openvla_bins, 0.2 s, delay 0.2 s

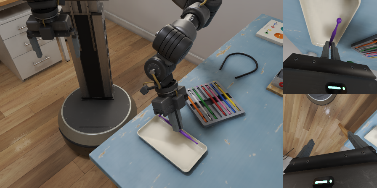R -262 -129 738, 0 69 72, 100 -2 2, 110. L 115 103 743, 29 88 37, 71 -46 54, 8. Camera 671, 0 -69 -72

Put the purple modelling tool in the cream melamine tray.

128 128 128 128 128 128 255 125 132 130 127 128 127 0
